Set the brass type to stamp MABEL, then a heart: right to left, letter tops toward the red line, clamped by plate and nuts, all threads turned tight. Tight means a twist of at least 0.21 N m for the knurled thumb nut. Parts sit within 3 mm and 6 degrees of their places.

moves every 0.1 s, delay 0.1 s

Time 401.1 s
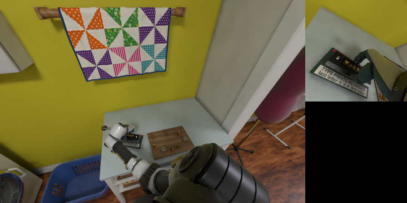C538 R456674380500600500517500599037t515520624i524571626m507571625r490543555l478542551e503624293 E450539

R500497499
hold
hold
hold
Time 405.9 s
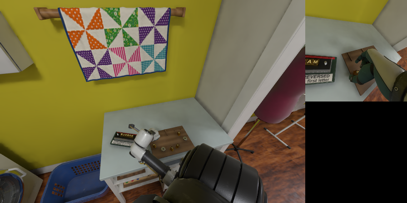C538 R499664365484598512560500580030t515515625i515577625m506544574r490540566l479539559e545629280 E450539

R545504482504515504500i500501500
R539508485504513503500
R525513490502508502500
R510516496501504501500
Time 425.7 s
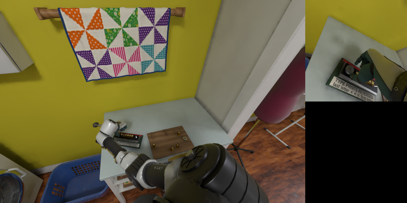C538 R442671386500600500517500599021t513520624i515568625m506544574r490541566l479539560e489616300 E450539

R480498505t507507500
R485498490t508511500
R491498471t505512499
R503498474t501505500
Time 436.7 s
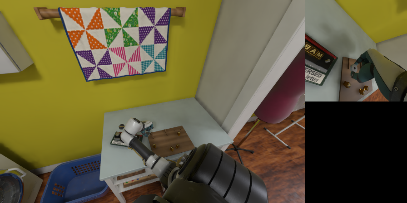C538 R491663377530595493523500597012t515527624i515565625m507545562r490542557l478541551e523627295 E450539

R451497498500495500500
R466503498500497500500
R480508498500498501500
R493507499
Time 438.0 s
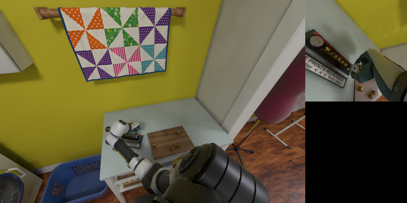C538 R473666377530595495516500599012t515527624i515565625m507545562r490543556l478541551e505625293 E450539

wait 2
R501499499
R501500500
R500502499
R500503499
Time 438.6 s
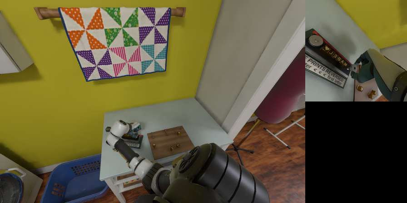C538 R473666377530595495516500599012t515527624i515565625m507545562r490543556l478541551e506625293 E450539

R500503499
R500503499501500499500
R500503499
R500504499
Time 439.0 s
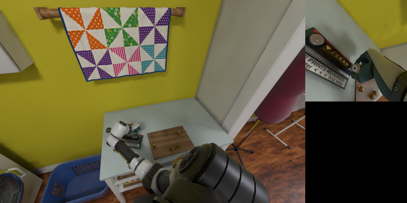C538 R473668377530595495517500599013t515527624i515564625m507545562r490543556l478541551e506625293 E450539

R500504499
R500503499
hold
hold
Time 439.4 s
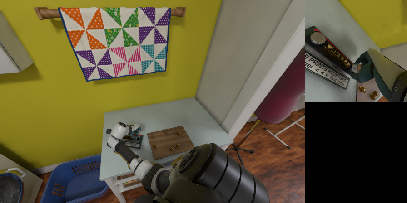C538 R473670377530595496517499599013t515527624i516564625m507545562r490543556l478541551e506625293 E450539

R501498499501500506500t501508498i501493498
R502498498502500512500t500503499i500498499
R503498498502500514500t500499500i500501500
R503498498502500514500t500497500i500503500
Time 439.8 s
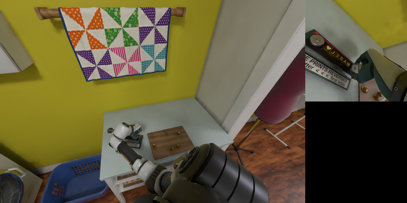C538 R473670377523597497517499599013t515527624i515564625m507545562r490543556l478541551e509626292 E450539

R502498498502500514500
R501498497502500513500
R493498492502500508500t501500500
R488498487t500501500i500501500m500499502r500499501l500499501
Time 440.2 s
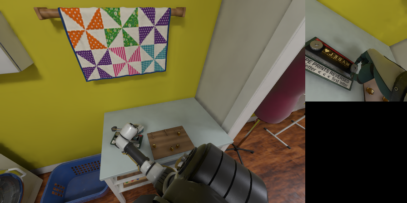C538 R473670377502600500517500599018t515524624i515568625m507545562r490543556l478541551e518628290 E450539

R496498489500500501500
R510499494
R518500493i501490499
R519500491i501489498
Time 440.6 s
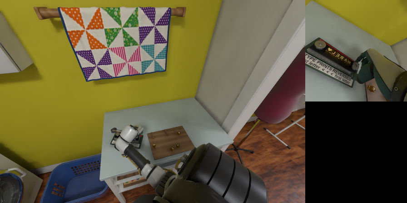C538 R473670374500600501516499599021t515525624i515576626m507544564r490541557l478540552e519629286 E450539

R515499508i501488498
R509498527i501489498
R497498525i500497500m500500501r500500502l501500501
R486499509t500499500i499504501m500500505r500499504
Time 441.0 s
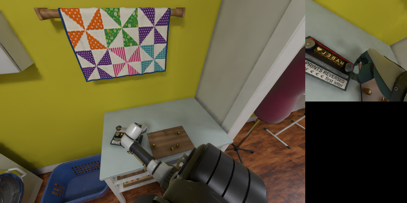C538 R478670380500600501517499599014t515525624i516564624m507544564r490541557l478540552e524629291 E450539

R479499501m500500506l500500502
R477498500t506502501m500500502r500499503
R481498489t511505501i500502500m500500502r500500502l500500502
R488498477t512509500r500500502
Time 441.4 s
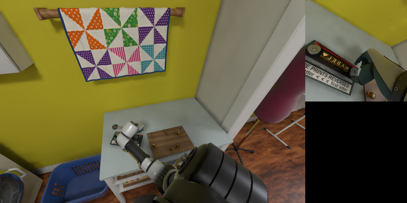C538 R471670380500600500516500599025t509517625i515569625m507544569r490540561l478540554e517628293 E450539

R504500479t506507499l500500502
R515498489t500501499m499500502r500500502
R521499491t497499500m499500502l500500502
R520500491i499493499m500500502
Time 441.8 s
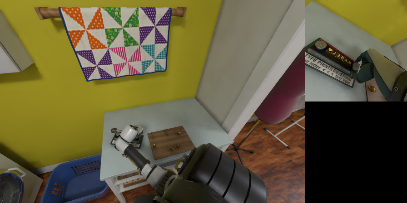C538 R473670374500600501516499599020t517525624i516576626m506544571r490540563l478540556e520629287 E450539

R515499508i499491499
R508498528i500491499l501499501
R497498525i500498500m500500501r500500501
R487500508i500501500m500500502
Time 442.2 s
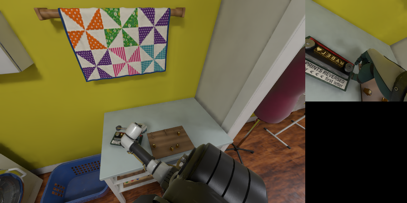C538 R478670380500600501517499599017t515524624i515567625m507543572r490540564l478540558e524629291 E450539

R480499500r500500501l500500501
R477498500t505501500i500502500r500500501l500500501
R480498489t510503501
R487499477t513508500
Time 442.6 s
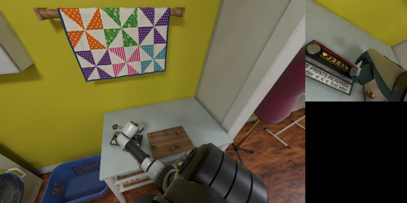C538 R472670380501600500516500599024t506517624i515569625m507543574r490540565l479539559e517628293 E450539

R503500479t507506500
R515499489t500501500
R521499491i500496500
R521499491t497499500i500492500
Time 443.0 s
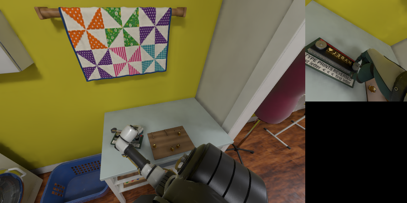C538 R472670374500600501516499599020t518525624i515576626m507543574r490540566l479539559e520629287 E450539

R515499508i500491499
R508499528i500492499
R497498525i500499500
R486499509i500502500l500500501
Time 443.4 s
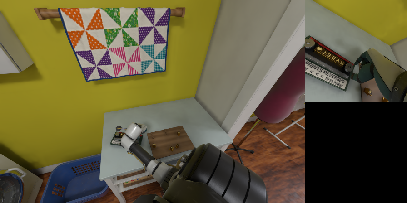C538 R478670380500600501517499599017t515524624i515568625m507543574r490540566l479539559e524629291 E450539

R479499501
R477498500t506501500
R481498488t511504500
R488498476t513509500
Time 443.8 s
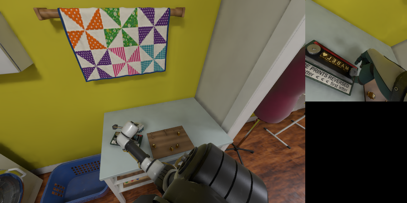C538 R472670380501600500516500599025t506516624i515570625m507543574r490540566l478539560e517628293 E450539

R503500479
R515499490t500501500
R521499492t498499500
R521499491t497499500i499492499
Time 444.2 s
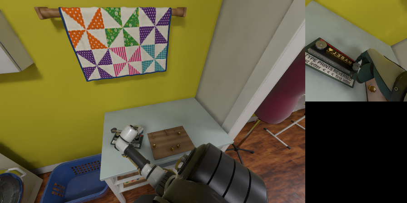C538 R473670374500600501516499599020t517525624i515576626m507543574r490540566l478539560e520629287 E450539

R515499508i500491499
R508499528i500493499
R497498525i500499500
R486499508i500502500
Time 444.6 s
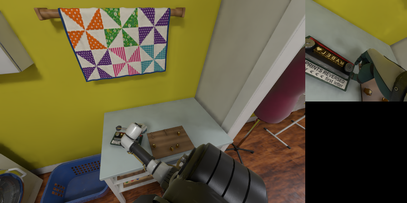C538 R478670380500600501517499599017t515524624i515568625m507543574r490540566l478539560e524629291 E450539

R479499500
R477498500
R481498489t511504501
R488499477t513509500
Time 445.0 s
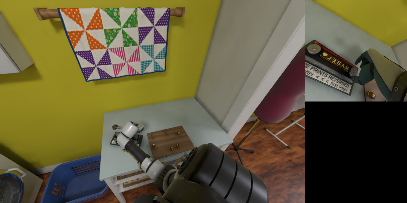C538 R472670380501600500516500599025t506517624i515570625m507543574r490540566l478539560e517628293 E450539

R503500479
R515499489t500501500
R521499491t497499500i500496500
R521499491i500492500
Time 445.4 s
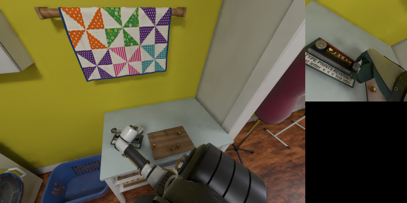C538 R473670374500600501516499599020t518525624i515576626m507543574r490540566l478539560e519629287 E450539

R515499509i500491499
R508499528i500492499
R497498525i500499500
R486499508i500502500
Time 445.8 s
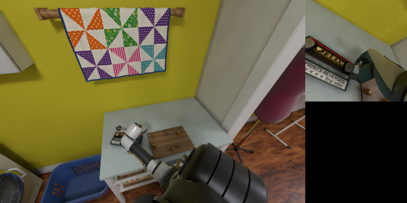C538 R478670380500600501517499599017t515524624i515568625m507543574r490540566l478539560e524629291 E450539

R479499501
R477498500
R481498488t511504500
R488498476t512509500
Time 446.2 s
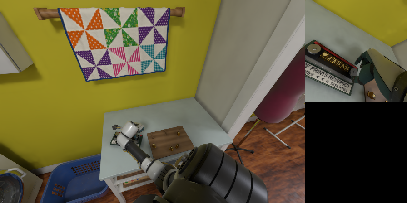C538 R471670380500600500516500599025t509517624i515570625m507543574r490540566l478539560e517628293 E450539

R503500479
R515499490t500501500
R521499492t497499500i499496500
R521499491i499492499
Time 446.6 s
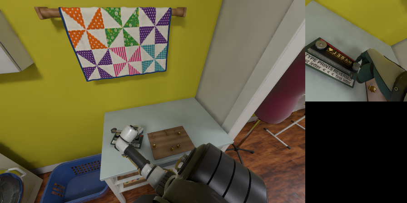C538 R472670374500600501516499599020t518525624i516576626m507543574r490540566l478539560e520629287 E450539

R515499508i500491499
R508499528i501493499
R497498525i500499500
R487499508i500501500
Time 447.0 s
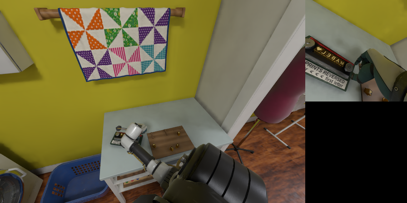C538 R478670380500600501517499599017t515524624i515568625m507543574r490540566l478539560e524629291 E450539

R480499500
R478498501t505501500i500501500
R488498495t510504501
R500499488t513509500
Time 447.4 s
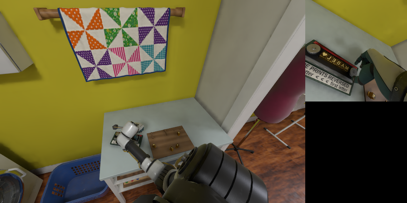C538 R471671381501600500516500599026t508516624i515569625m507543574r490540566l478539560e518628293 E450539

R506499489t509510500
hold
Rt498500500
Rt496499500
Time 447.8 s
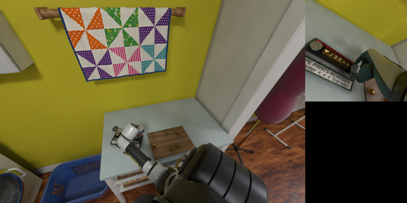C538 R473671377500600500517500599016t519525625i515569625m507543574r490540566l478539560e520629290 E450539

hold
R495499495
R488499489t499499500
R491499488
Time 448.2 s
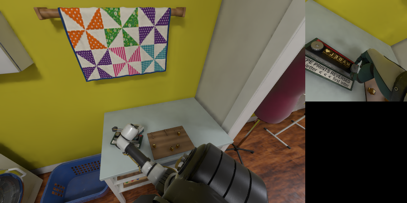C538 R472671376500600500517499599017t516524625i515570625m507543574r490540566l478539560e519629289 E450539

R505499492i500498500
R516499493i501495500
R520500490i500492499
R517500499i500490499
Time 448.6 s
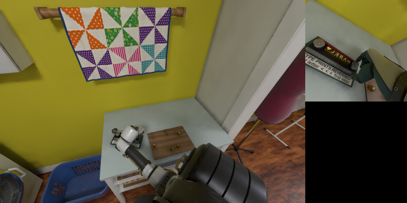C538 R473670374500600501516499599021t515524625i515577626m507543574r490540566l478539560e520629286 E450539

R512499520i500490499
R503498529
R492498516i500501500
R483499503i500503500
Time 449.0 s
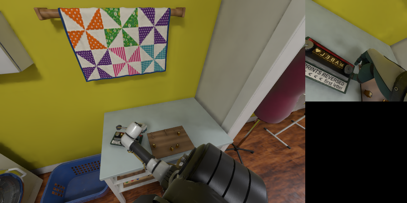C538 R478671380500600501517499599017t515524625i515567625m507543574r490540566l478539560e524628292 E450539

R478499501
R478498495t508503500
R483498481t513507500
R495499476t511510499
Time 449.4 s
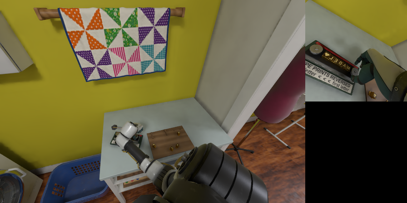C538 R470670379500600500516500599022t512519625i515570625m507543574r490540566l478539560e517628293 E450539

R510500484t502503500
R519499492t498500500
R522500489i499494499
R518500498t498499500i500492499
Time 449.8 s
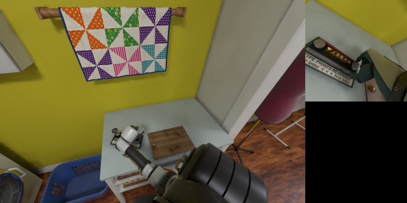C538 R474671373500600501516499599020t517525624i515576626m507543574r490540566l478539560e520629286 E450539

R512499520i500491499
R502498529i500497500
R491498516i500501500
R483499503
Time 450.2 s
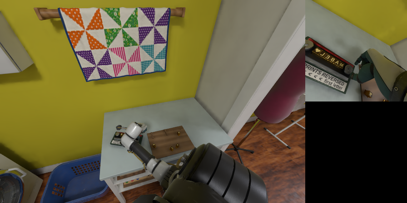C538 R478671380500600501517499599017t515524624i515568625m507543574r490540566l478539560e523628292 E450539

R478498502
R478498495t508502500
R483498480t512507500
R495499476t511510500
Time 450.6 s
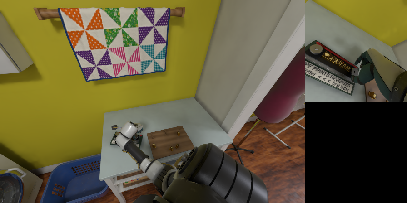C538 R470671379500600500516500599022t512519624i515570625m507543574r490540566l478539560e517628293 E450539

R510500484t502503500
R519499492t499500500
R522500489t497499500i499494500
R518500498t498499500i500492499
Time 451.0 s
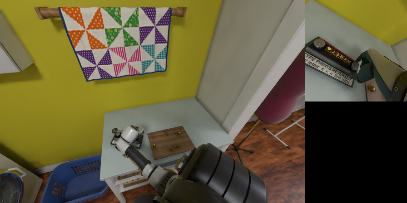C538 R473671374500600501516499599020t517525624i515576626m507543574r490540566l478539560e521629286 E450539

R512499520i500491499
R502498529i500497499
R491498516i500501500
R482499503
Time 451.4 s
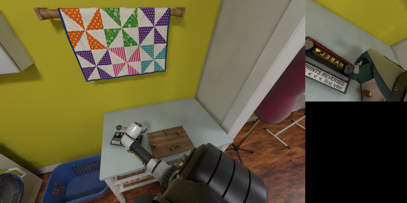C538 R478671380500600501517499599017t516524624i515568625m507543574r490540566l478539560e523628292 E450539

R478498502
R478498495t508503500
R483498481t512508500
R495499476t510510499
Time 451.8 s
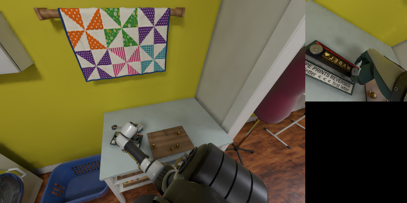C538 R470671379500600500516500599022t513520624i515570625m507543574r490540566l478539560e517628293 E450539

R511500484t502503500
R519499492t498500500
R522500489t497498501i499495500
R518500498i499492499
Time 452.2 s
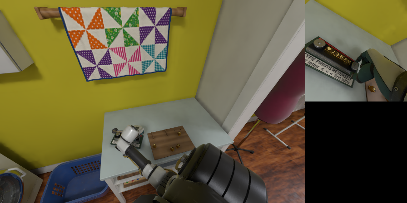C538 R473671374500600501516499599020t517525624i515576626m507543574r490540566l478539560e521629286 E450539

R512499520t499499500i500491499
R502498529i500497500
R491498516i500501500
R482499502
